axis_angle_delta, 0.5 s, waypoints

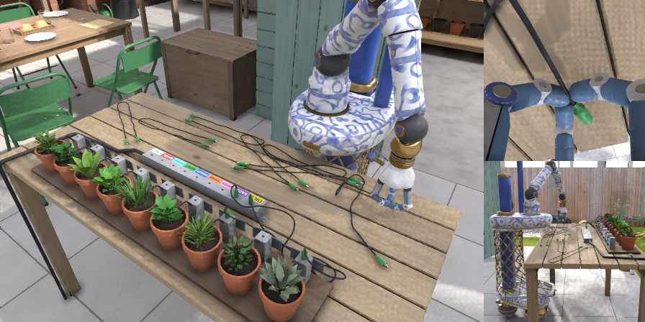R 307 327 40, 0 0 -100, -62 78 0, 3, tips 0 -3 132, 12 7 132, -10 6 131. Base. Camera 1145 458 736, -64 -49 -58, -60 80 -1

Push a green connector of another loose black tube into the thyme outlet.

position: 0.0 0.0 0.4; rotation: -0.77 0.63 0.08 0.1; gripper: 0.0; thumb: 0.0 0.1 -0.1; index: -0.3 -0.2 -0.2; middle: 0.2 -0.1 -0.1
